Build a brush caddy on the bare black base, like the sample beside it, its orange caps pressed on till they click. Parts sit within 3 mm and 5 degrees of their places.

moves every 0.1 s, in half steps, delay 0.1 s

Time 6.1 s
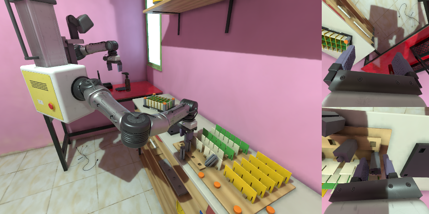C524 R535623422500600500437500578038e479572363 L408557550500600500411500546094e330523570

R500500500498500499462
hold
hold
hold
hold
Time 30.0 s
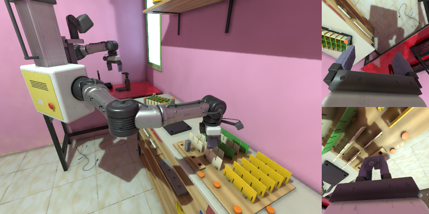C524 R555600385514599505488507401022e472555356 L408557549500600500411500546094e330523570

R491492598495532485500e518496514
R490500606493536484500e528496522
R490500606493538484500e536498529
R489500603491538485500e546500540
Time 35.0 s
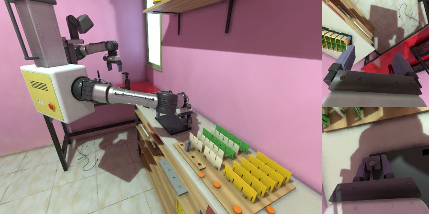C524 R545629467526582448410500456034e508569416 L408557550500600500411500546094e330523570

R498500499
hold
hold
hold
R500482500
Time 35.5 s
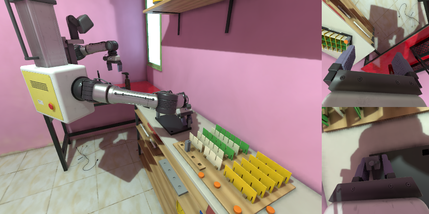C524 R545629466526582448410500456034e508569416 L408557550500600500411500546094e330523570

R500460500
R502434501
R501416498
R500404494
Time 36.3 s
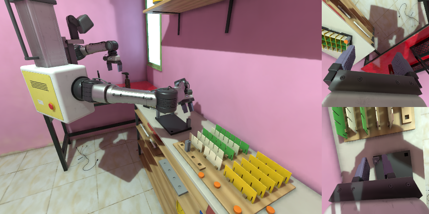C524 R544604463522583449408500461034e507562409 L408557550500600500411500546094e330523570

R490498455513536505500
R489502452514538503500
R490502451514538502500
R488502450514538502500
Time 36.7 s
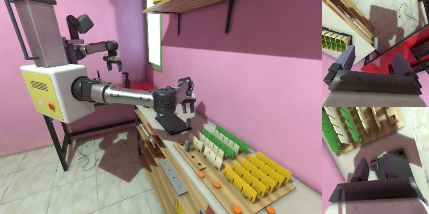C524 R542603454507588453401500486038e505560400 L408557550500600500411500546094e330523570

R490502451514538502500
R490500451515538500500
R492500451513538499500
R492500451514536497500
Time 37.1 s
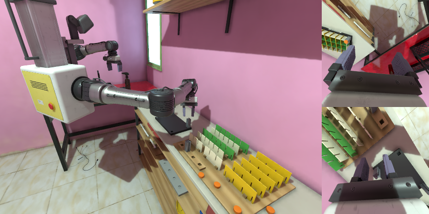C524 R540603445496592461400500510038e501558392 L408557550500600500411500546094e330523570

R492502451514536497500
R490502449515538495500e469492444
R492502449513538494500
R492500451513538494500
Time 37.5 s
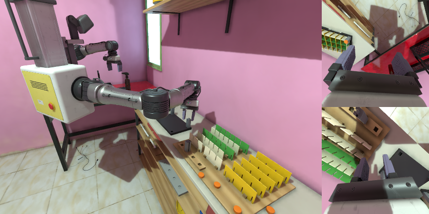C524 R538604434489596474408500539038e494555379 L408557550500600500411500546094e330523570

R493500452513536494500
R493500452512536492500
R493500452512538492500
R494500450510538491500
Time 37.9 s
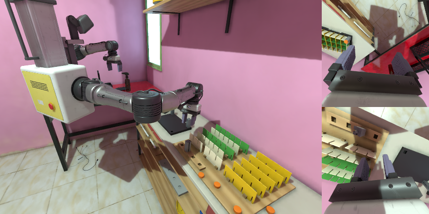C524 R537604424489598486421500561038e486553369 L408557550500600500411500546094e330523570

R494500450511538489500
R495500453509536489500e455502456
R495502455509536489500
R497504464509538489500
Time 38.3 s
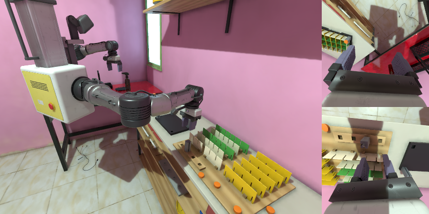C524 R536604414494600495440500580038e477553360 L408556550500600500411500546094e330523570

R499508471507536488500
R498522473503524493500
R496538473
R497540480
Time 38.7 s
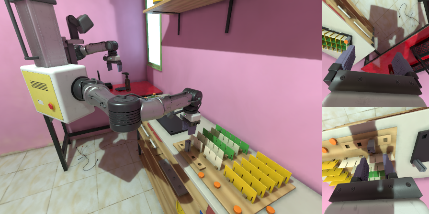C524 R535607407500600500458500591038e472553356 L408557550500600500411500546094e330523570

R499528491
R501514498
hold
hold
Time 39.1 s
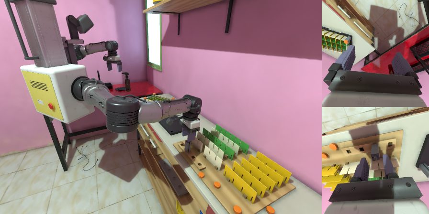C524 R535612406500600500458500591038e472553356 L408557550500600500411500546094e330523570

hold
R500514500503498499500
R499530502
R498542499501498498500e502512501
R500544500e504516501
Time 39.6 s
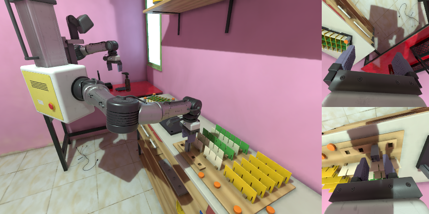C524 R535615406500600501457499590038e472553355 L408557550500600500411500546094e330523570

R500536500e502510501
R500526500
hold
R500504500
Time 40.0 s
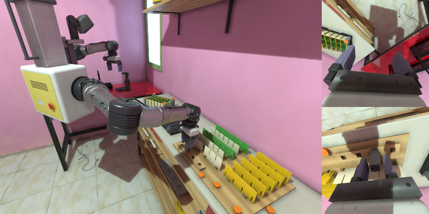C524 R535623406501600501457500590038e473555356 L408557550500600500411500546094e330523570

hold
R500500500500500500462
hold
hold
hold
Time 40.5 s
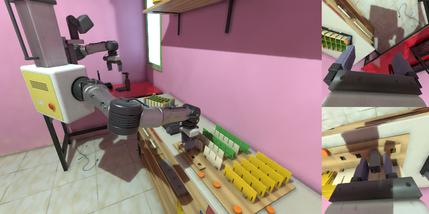C524 R535623406501600501457500590033e473555356 L408557550500600500411500546094e330523570

hold
hold
hold
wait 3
R500482500
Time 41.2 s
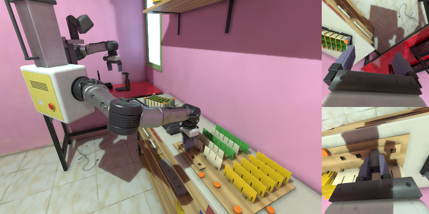C524 R535623406501600501457500590021e473555356 L408557550500600500411500546094e330523570

R500460500
R500434500
R500418500
R499404502e491490494
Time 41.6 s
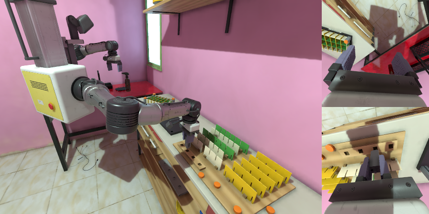C524 R535611406501600501457500590021e471553355 L408557550500600500411500546094e330523570

R498404506e493494495
R496424516500490500500
R491454527500478500500
R489480532500468500500
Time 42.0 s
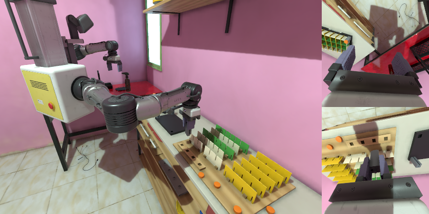C524 R534596408501600501453500588021e470552355 L408557550500600500411500546094e330523570

R487492533500462500500
R486498535500460500500
R485498537500460500500
R486500540500460500500
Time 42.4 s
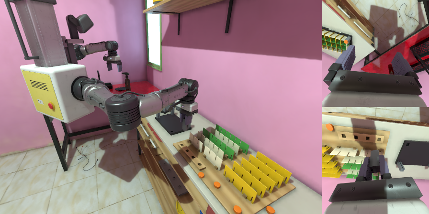C524 R531594416501600501429500570021e473551357 L408557550500600500411500546094e330523570

R486500540500460500500e516506513
R486500540500460500500e516508513
R484500539500460500500e516506513
R484500539499462502500e519504516
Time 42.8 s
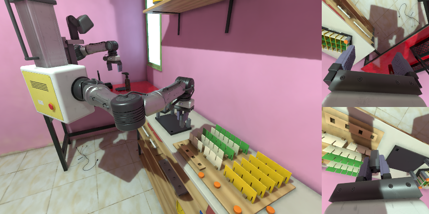C524 R528594423501600501414500550021e476552359 L408557550500600500411500546094e330523570

R485500542500462500500e519504516
R485500542500460500500e519506516
R484498539500460500500
R484500539500460500500
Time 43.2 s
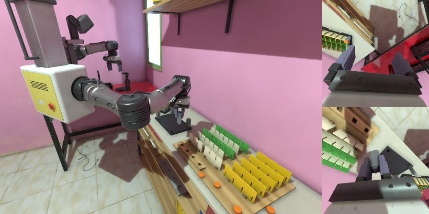C524 R525594432500600501402500521021e481553363 L408556550500600500411500546094e330523570

R484500539500460500500
R486500540500460500500
R486500540500462500500
R486500540500462500500
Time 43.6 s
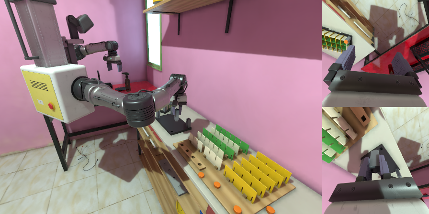C524 R522594439500600501400500496021e483553366 L408557550500600500411500546094e330523570

R485500537500460500500
R486502535500460500500
R487506532500462500500
R488518530500468500500
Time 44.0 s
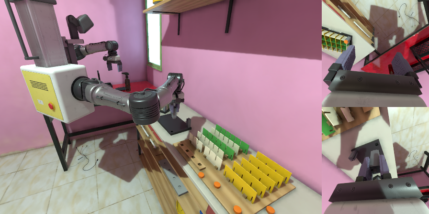C524 R519595447500600501405500468021e487554370 L408557550500600500411500546094e330523570

R489534528500476500500
R494560519500486500500e511512511
R498580510
R499584502
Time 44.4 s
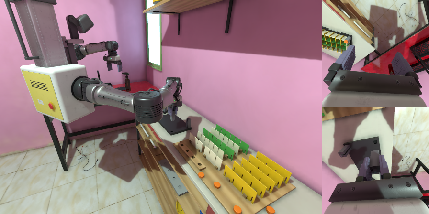C524 R517606452500600500411500455021e491555374 L408556550500600500411500546094e330523570

R498574499
R501552498
R500532500
R500514500
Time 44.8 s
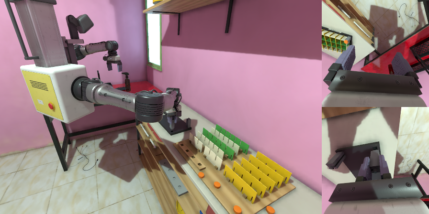C524 R517617451500600500411500455021e491555375 L408557550500600500411500546094e330523570

hold
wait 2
R502502501
R502504501
R502506501499500502500
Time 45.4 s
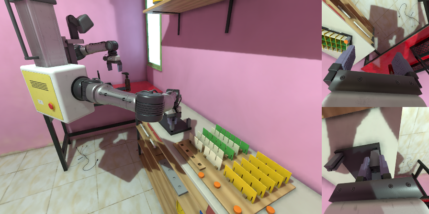C524 R517619451500600500411500455021e492555376 L408557550500600500411500546094e330523570

R500508500
R500510500
R500510500
R500510500
